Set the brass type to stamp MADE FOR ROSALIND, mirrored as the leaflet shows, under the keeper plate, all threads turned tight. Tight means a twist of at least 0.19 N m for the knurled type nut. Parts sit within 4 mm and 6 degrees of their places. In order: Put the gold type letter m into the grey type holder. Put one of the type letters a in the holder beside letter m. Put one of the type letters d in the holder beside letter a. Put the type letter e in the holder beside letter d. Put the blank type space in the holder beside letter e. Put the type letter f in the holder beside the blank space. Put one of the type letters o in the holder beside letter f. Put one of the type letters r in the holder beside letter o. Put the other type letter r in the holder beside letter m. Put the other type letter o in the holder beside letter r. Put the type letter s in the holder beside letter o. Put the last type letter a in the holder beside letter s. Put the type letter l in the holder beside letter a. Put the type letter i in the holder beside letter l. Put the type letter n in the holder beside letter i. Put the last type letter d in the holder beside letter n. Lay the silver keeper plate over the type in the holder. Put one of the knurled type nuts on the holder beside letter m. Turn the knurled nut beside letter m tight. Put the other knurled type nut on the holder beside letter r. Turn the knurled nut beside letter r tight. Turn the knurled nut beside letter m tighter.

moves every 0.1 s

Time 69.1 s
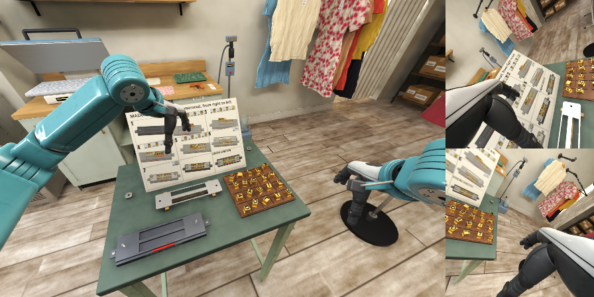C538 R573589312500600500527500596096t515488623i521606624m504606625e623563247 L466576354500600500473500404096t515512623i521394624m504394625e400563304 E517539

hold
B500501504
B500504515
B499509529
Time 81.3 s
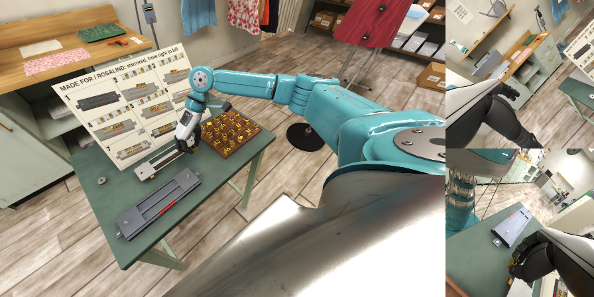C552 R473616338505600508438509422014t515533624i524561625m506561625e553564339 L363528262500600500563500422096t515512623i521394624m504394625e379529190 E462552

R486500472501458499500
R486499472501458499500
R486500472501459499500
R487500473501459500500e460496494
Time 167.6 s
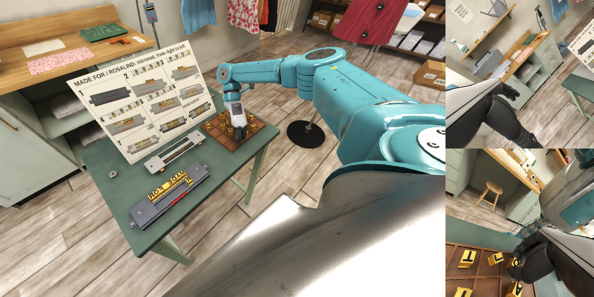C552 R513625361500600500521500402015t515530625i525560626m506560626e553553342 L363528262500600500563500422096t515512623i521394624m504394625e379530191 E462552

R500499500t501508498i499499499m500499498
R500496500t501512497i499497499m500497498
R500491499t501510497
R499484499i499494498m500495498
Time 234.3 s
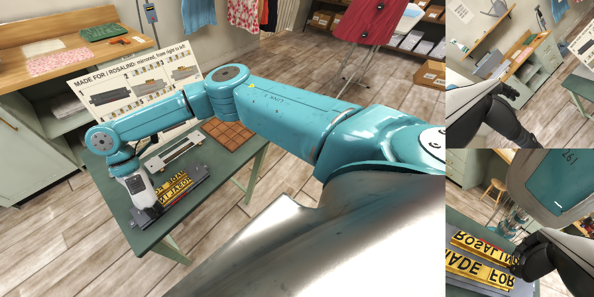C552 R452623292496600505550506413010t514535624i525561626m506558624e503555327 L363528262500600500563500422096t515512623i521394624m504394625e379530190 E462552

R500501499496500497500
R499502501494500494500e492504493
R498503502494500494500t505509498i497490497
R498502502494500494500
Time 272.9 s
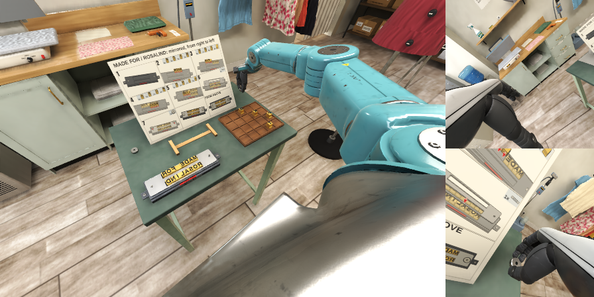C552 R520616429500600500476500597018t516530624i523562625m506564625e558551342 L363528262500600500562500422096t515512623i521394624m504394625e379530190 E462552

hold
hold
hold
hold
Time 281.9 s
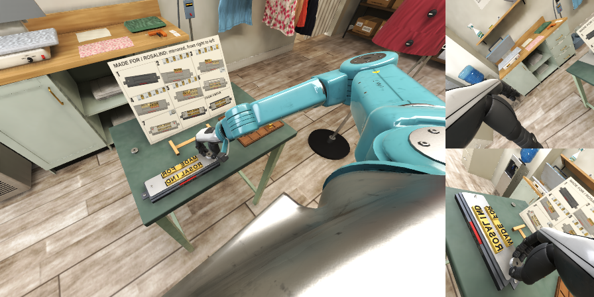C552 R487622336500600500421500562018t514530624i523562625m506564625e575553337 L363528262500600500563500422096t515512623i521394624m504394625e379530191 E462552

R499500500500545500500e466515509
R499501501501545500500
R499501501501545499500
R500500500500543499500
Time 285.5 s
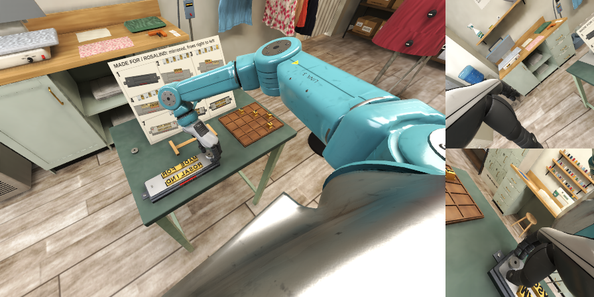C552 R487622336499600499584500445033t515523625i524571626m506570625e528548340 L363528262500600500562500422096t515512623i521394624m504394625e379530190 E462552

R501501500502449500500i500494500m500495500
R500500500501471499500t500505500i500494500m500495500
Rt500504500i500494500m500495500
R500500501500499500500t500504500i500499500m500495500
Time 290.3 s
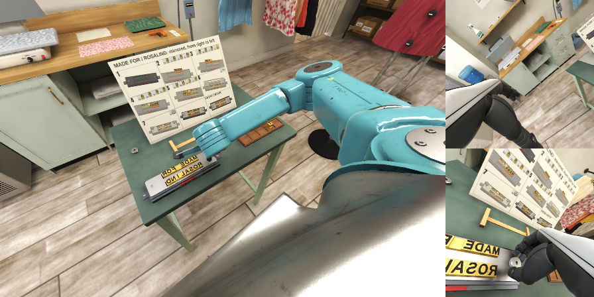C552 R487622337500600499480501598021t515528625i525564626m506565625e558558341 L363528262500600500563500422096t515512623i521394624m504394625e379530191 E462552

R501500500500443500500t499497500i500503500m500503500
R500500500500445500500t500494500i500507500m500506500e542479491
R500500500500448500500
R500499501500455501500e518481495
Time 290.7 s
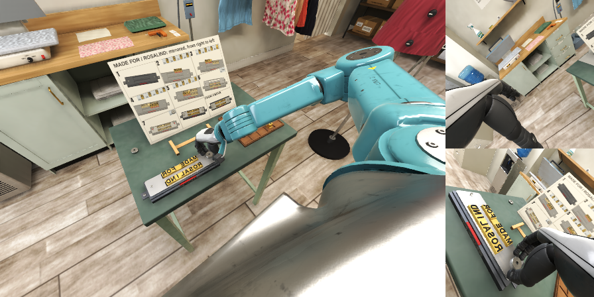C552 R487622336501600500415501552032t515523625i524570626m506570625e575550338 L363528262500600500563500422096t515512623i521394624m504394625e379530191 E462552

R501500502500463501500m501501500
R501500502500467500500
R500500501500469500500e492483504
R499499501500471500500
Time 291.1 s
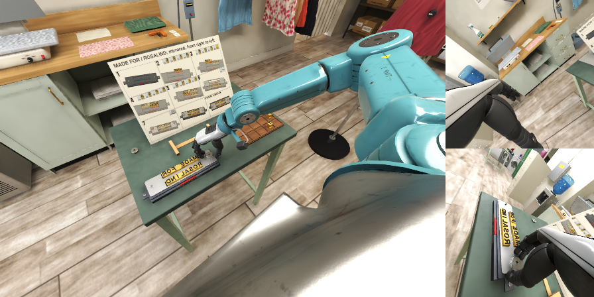C552 R487622336501600500400501503035t515522625i524572626m507571625e576543338 L363528262500600500562500422096t515512623i521394624m504394625e379530190 E462552

R500500501500472500500e490496504
R500500500500472500500
R500500500499470500500
R500500499499463500500
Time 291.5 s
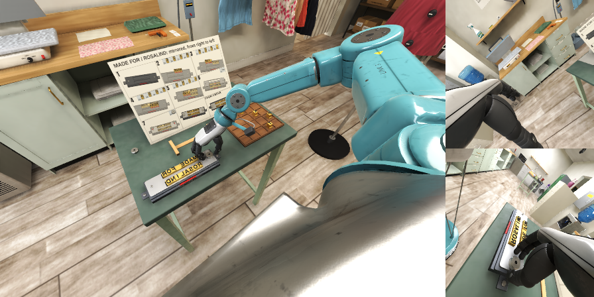C552 R487622337501600500408501461035t515522625i524572626m507571625e572543340 L363528262500600500563500422096t515512623i521394624m504394625e379530190 E462552

R500500499500455500500
R499500499500449500500
R499500500500445500500
R500500500500442500500e449505506
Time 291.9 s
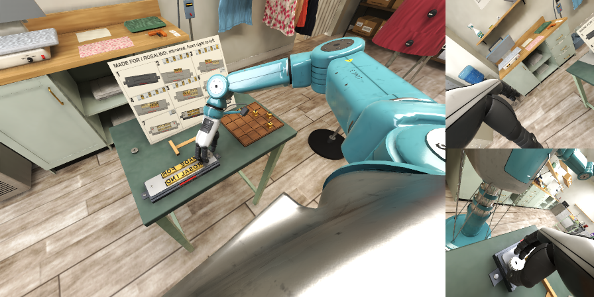C552 R487622337500600500458500409035t515522625i524572626m507571625e557549342 L363528262500600500563500422096t515512623i521394624m504394625e379530190 E462552

R500500500500442500500
R500500500501442499500e449499499
R500501500501442499500
R500500501502442499500e460495495
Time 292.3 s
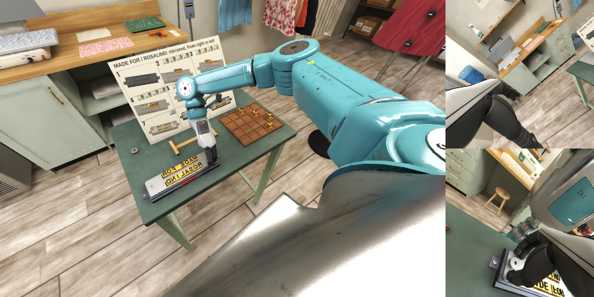C552 R487622336499600499541500409035t515522625i524572626m507571625e537549342 L363528262500600500563500422096t515512623i521394624m504394625e379530190 E462552

R500501501502442500500t500502500i500498500m500499500
R500500501501442500500t500506500i500494500m500495500e475491495
R500500501501442499500i500494500
R500499501501457499500t500505500i500493500m500495500
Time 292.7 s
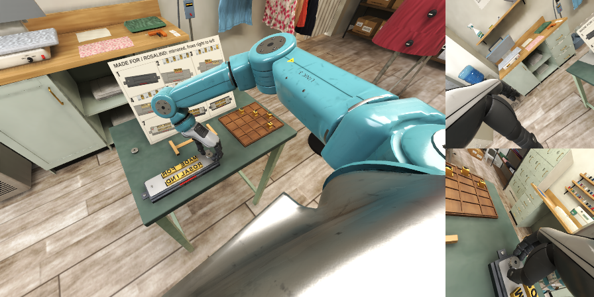C552 R487622337500600499596500473026t515526625i524567626m507567625e526546340 L363528262500600500563500422096t515512623i521394624m504394625e379530191 E462552

R500500500501481500500t500505500i500493500m500495500
Rt500505500i500493500m500495500
Rt500500499i499499499m500495500
Rt500504499i499496499m500499500
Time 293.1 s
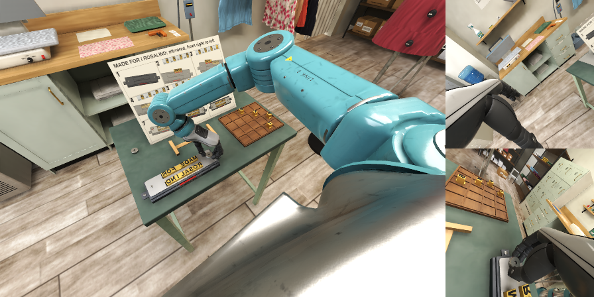C552 R487622336500600500599500489019t515528625i525563626m507563626e525546340 L363528262500600500562500422096t515512623i521394624m504394625e379530191 E462552

R500500500500508500500t501510497i499494498m499497498
R500500500500522500500t501513497i499491498m499496498
R500500500500534500500t502510498i499493498e505504502
R500500500500540500500
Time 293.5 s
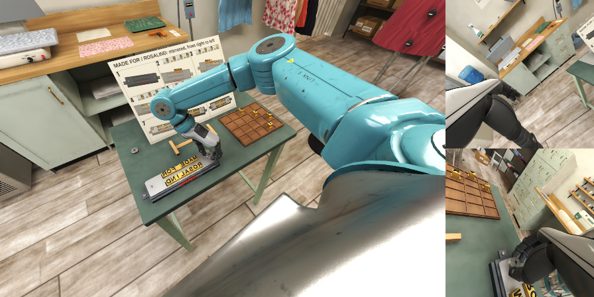C552 R487622336500600500592500461018t514529624i525562626m506562625e526547340 L363528262500600500563500422096t515512623i521394624m504394625e379530190 E462552

R500500500500543500500t502511497
R500500500500544500500e519504504
R500500500500544500500t502511497m500496498
R500500500500544500500i498493498
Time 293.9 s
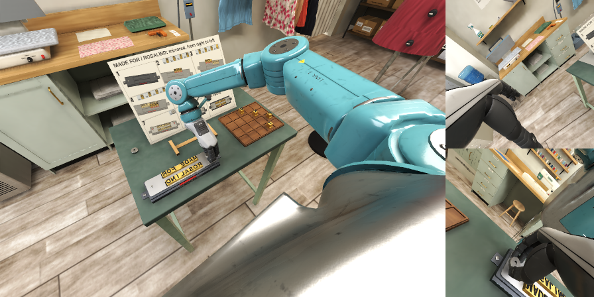C552 R487622336500600501549500413018t514530624i525562626m506562625e535548342 L363527262500600500562500422096t515512623i521394624m504394625e379529191 E462552

R500500500500544501500e533501503
R500500500500543501500
R500500500500543500500
R500500500499544500500e538498499
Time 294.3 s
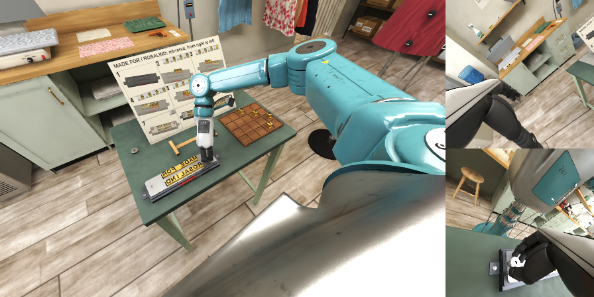C552 R487623337500600501486501401018t514530624i524562626m506562625e549550343 L363528262500600500563500422096t515512623i521394624m504394625e379530190 E462552

R500500500499544501500
R500500500500544501500
R500500500500544500500e536492493
R500500500500544500500t503513497
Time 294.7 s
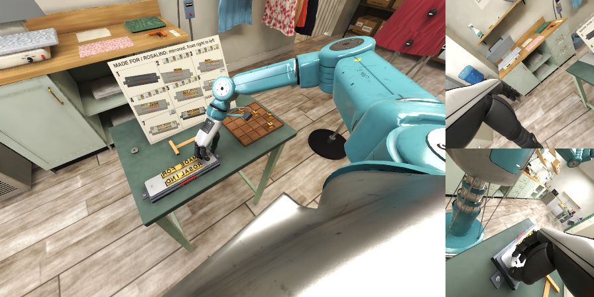C552 R487622337501600501428501431018t514529624i524562626m506562625e566547341 L363528262500600500562500422096t515512623i521394624m504394625e379530191 E462552

R500500500500540500500t503514496i498492497m500495498
R500500500500535501500
R500500500500532501500
R500500499499530500500
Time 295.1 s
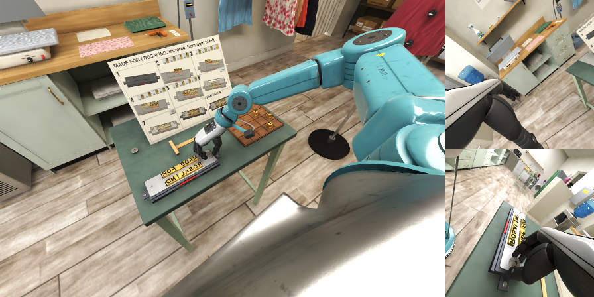C552 R487622337500600501402501478017t514530624i524562626m506562625e574543339 L363528262500600500563500422096t515512623i521394624m504394625e379530191 E462552

R500500499499529500500
R500500499500528500500
R500500499500532500500
R500501500500537500500
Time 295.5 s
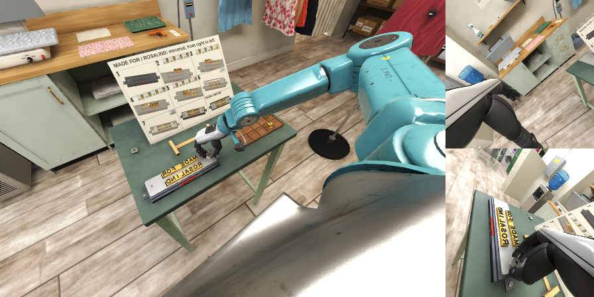C552 R487622336501600500402501522017t514530624i524562626m506563625e577545337 L363528262500600500563500422096t515512623i521394624m504394625e379530190 E462552

R500500500500541500500
R500500500500543500500
R500500500501544500500e473514508
R500500500501545500500
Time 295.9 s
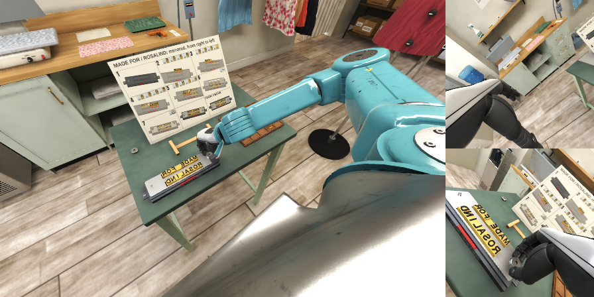C552 R487622336500600500434500575017t514530624i524562626m506563625e571552339 L363528262500600500563500422096t515512623i521394624m504394625e379530191 E462552

R499500500500545499500
R499500500500545499500e457516506
R500500500500543499500
R500500500500538499500
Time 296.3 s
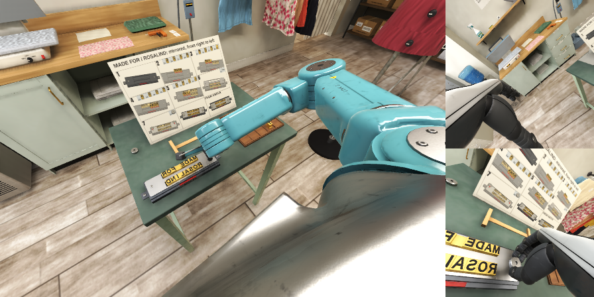C552 R487622337499600499493501600017t514530624i524562626m506563625e555559341 L363528262500600500563500422096t515512623i521394624m504394625e379530191 E462552

R500500500500529499500
R500500500500515499500t505514497
hold
hold
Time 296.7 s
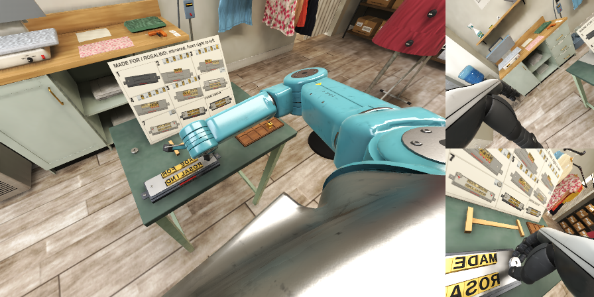C552 R487622337499600499519501598017t515530625i524562626m506562625e549563340 L363528262500600500563500422096t515512623i521394624m504394625e379530191 E462552

hold
R500500500500497499500t502508498i499495499m500497499
R500500500500491499500t500501500i500499500m500499500
R499500500500472500500t500499500i500501500m500501500e521487502
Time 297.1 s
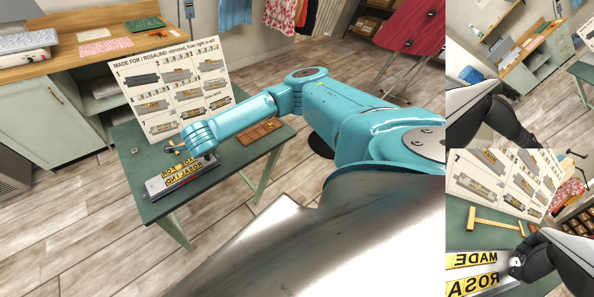C552 R487622337500600500513500599019t515529625i524563626m506563625e550562340 L363528262500600500563500422096t515512623i521394624m504394625e379530191 E462552

R499500500500453500500t500498500i500501500m500502500
R500500500500445500500t500498500i500502500m500502500
R501500500500443500500t499498500i500503500m500502500e551479492
R501500500500445500500t500493500i500508500m500507500
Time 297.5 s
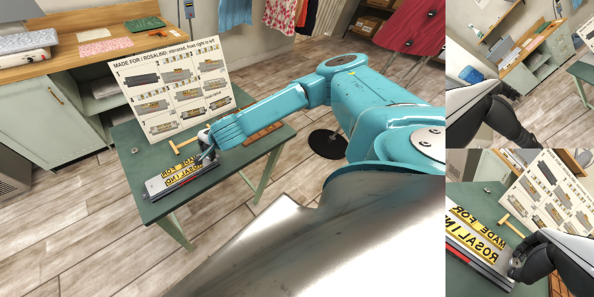C552 R487622337501600500441501580024t515527625i524565626m506565625e568554340 L363528262500600500562500422096t515512623i521394624m504394625e379530190 E462552

R501500500499448500500t500495500m500506500
R501500500499456501500t500497499i500504499e518481495
R501500500499464501500
R500500501499469500500
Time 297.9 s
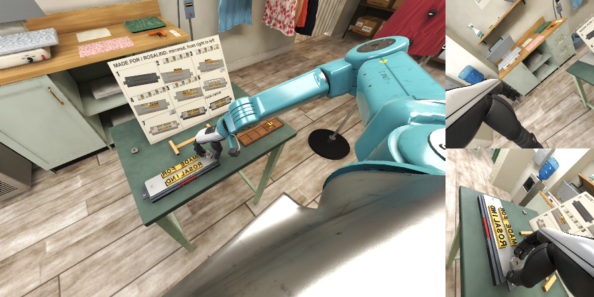C552 R487622336501600500403501526034t515522624i524571625m506571625e577546337 L363528262500600500563500422096t515512623i521394624m504394625e379530191 E462552

R500500501499470500500e492482504
R500500501500471500500
R500500502500473500500e490495504
R500500500500473500500
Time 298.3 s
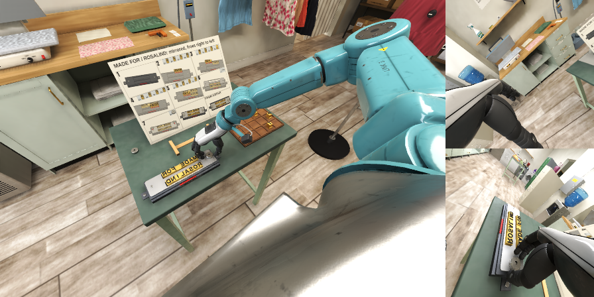C552 R487622337501600500401501484034t515522624i524571625m506571625e573540339 L363528262500600500563500422096t515512623i521394624m504394625e379530191 E462552

R500500499500473500500
R500500499500467500500
R500500499500457500500
R499500499499450500500
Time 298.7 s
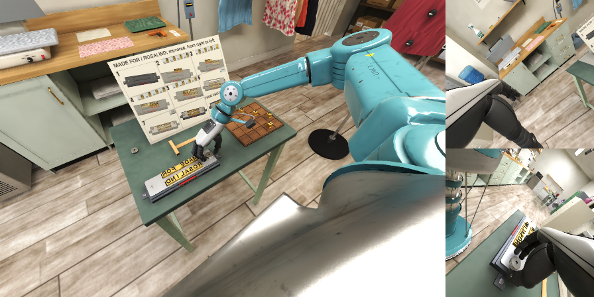C552 R487622337501600501422501438034t515522624i524571625m506571625e567545341 L363528262500600500563500422096t515512623i521394624m504394625e379529191 E462552

R499500500499446500500
R499500500500443500500e450505506
R500500500501442500500
R500500500501442500500e449500500
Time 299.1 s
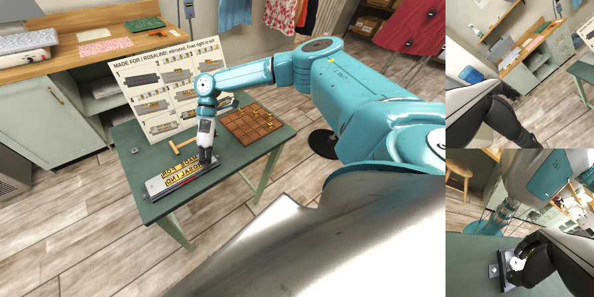C552 R487622337499600500493500400034t515522624i524571625m506571625e548549343 L363528262500600500563500422096t515512623i521394624m504394625e379530191 E462552

R500501500501442499500
R500500501501442499500e458496495
R501501501501442499500
R501500501502442499500t500504500i500497500m500495500e472492495
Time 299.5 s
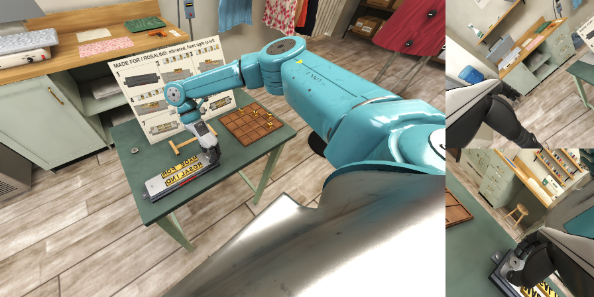C552 R487623336499600499571500430034t515522624i524571625m506571625e530548341 L363528262500600500563500422096t515512623i521394624m504394625e379530190 E462552

R500500501502442500500i500496500
R500500501501451500500t500504500m500495500
R500500501501474499500t500504500i500496500m500495500
R500500500501492500500i500496500m500495500
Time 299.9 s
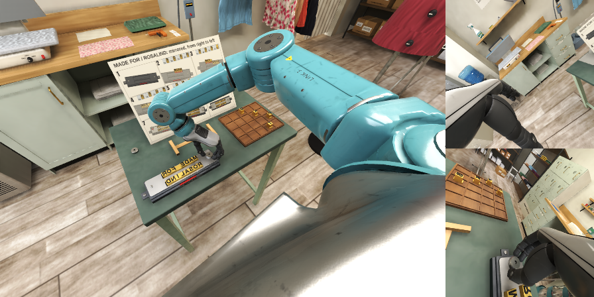C552 R487622336500600499599500489024t515527624i524567625m506565625e525545340 L363528262500600500563500422096t515512623i521394624m504394625e379529191 E462552

Rt500503500i500496500m500495500
Rt500504500i500496500m500495499
R500500501500506500500t500501500i499500500m500499499e500498500
R500500501500519500500t501505498i499499499m500497498
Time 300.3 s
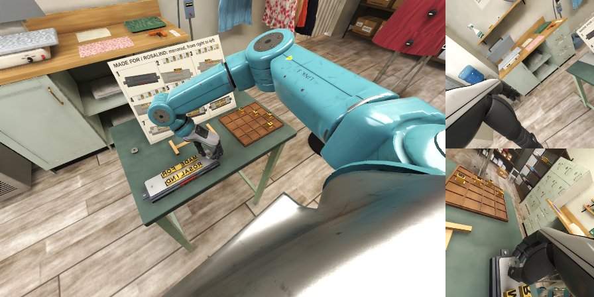C552 R487622336500600500599500487020t515528624i524564625m506562626e525545340 L363528262500600500562500422096t515512623i521394624m504394625e379530191 E462552

R499500500500531500500t501510497i499496499m500495498
R500500500500538500500t502512496i499494498m500493497
R500500500500542500500t501511497e513505503
R500500500500544500500m500493497
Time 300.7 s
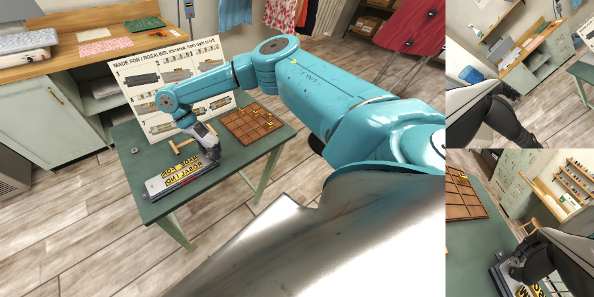C552 R487622336500600500578500438018t515530624i523563625m506562625e529547341 L363528262500600500563500422096t515512623i521394624m504394625e379530190 E462552

R500500500500544500500
R500500500500544500500e527502504
R500500500500544500500
R501500500500543501500
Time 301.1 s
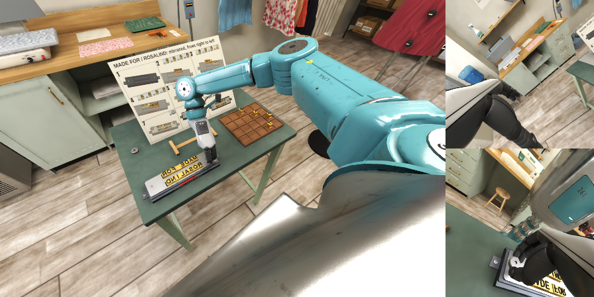C552 R487623337500600501523501403018t515529624i523563625m507562625e540549343 L363528262500600500563500422096t515512623i521394624m504394625e379530190 E462552

R501500500500543501500e537498502
R501500500499544500500
R500500500499544500500
R501500500500544501500e539495495
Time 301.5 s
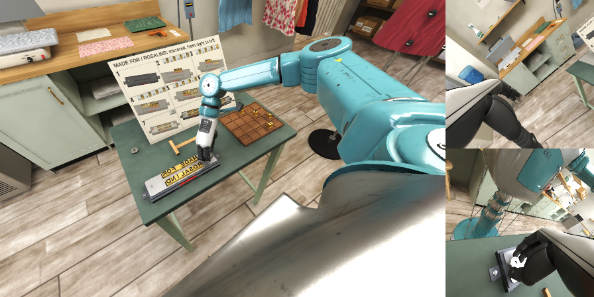C552 R487622337501600500459500409018t514529624i523563625m507562625e556548343 L363528262500600500562500422096t515512623i521394624m504394625e379530190 E462552

R501500499500544501500
R501500499500544500500
R501500500500541500500t503512497i500496499e527489493
R501500500500535500500
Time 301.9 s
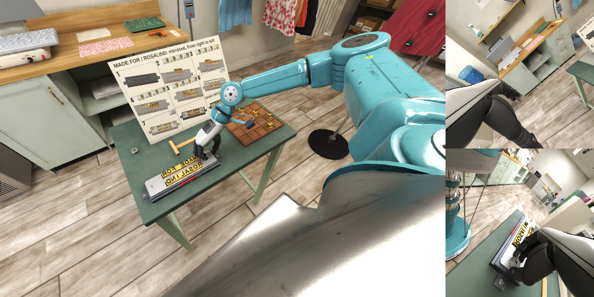C552 R487623337501600500412501453018t514530624i524563625m507562625e570544340 L363528262500600500563500422096t515512623i521394624m504394625e379530190 E462552

R501500499500531500500
R500500498501529500500
R500500498501528500500
R500500498500528500500
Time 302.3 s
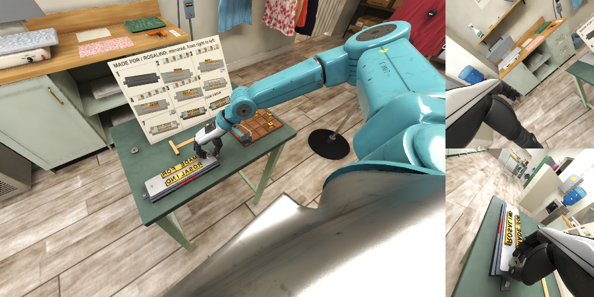C552 R487622337501600500400501496018t515530624i524563625m507562625e575541339 L363528262500600500563500422096t515512623i521394624m504394625e379530190 E462552

R500501498500530500500
R500500498501534500500
R500500499501538500500
R499500499501541500500
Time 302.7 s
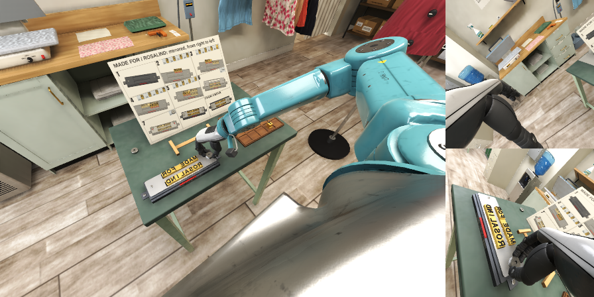C552 R487623337501600499411501545018t515530624i524563625m507562625e576547338 L363528262500600500563500422096t515512623i521394624m504394625e379530190 E462552

R499500499501543500500
R499500499501544500500e467516508
R499500499501544500500
R499500499501544500500
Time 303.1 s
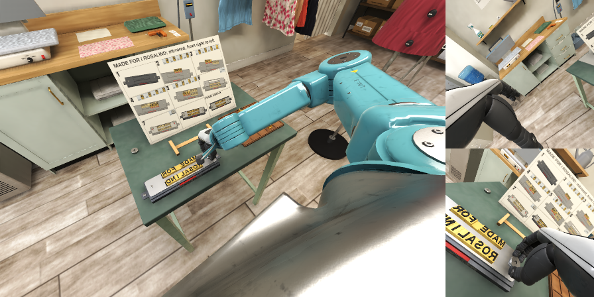C552 R487623337500600499456501590018t515530624i524563625m507562625e565555340 L363528262500600500563500422096t515512623i521394624m504394625e379530191 E462552

R499500499501544500500e457515504
R498500499501540499500
R498499500501533499500
R499499500500519499500
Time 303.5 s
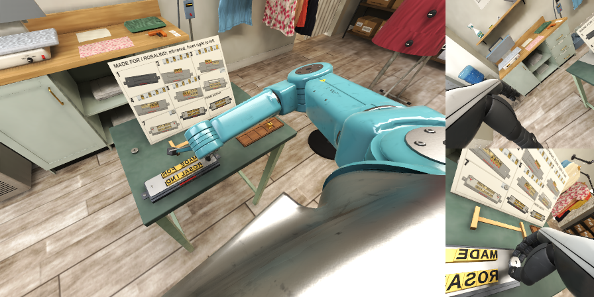C552 R487623337499600499513501599018t515530624i524563625m507562625e550561341 L363528262500600500563500422096t515512623i521394624m504394625e379530191 E462552

R499500500500507499500
hold
hold
R499499500501496500500t502508498i499497499m499495498
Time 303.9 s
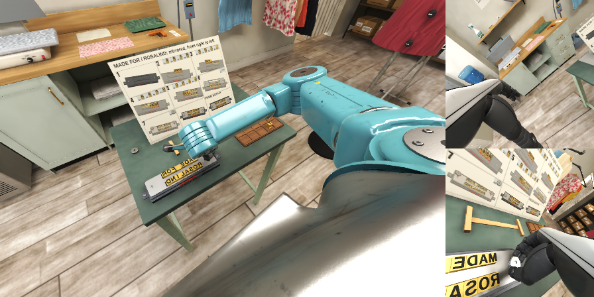C552 R487623337500600499520501598018t515530624i524563625m507562625e548562341 L363528262500600500563500422096t515512623i521394624m504394625e379530191 E462552

R499499500501490500500t501503500i500499500m500498500
R499500500500472500500t500499500i500501500m500501500
R499500500500453500500i500501500e539480501
R499500500500444500500t500498500i500502500m500502500
